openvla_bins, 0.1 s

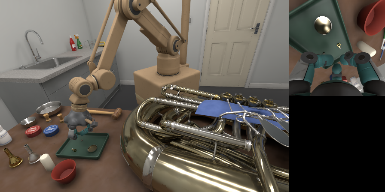R -296 169 623, -20 94 28, -86 -3 -50, 17, tips 0 -19 110, 16 9 111, -16 9 111. Camera 511, -8 -87 -49

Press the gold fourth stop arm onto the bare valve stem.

126 134 127 134 163 137 34 128 128 128 128 128 128 128 128 128
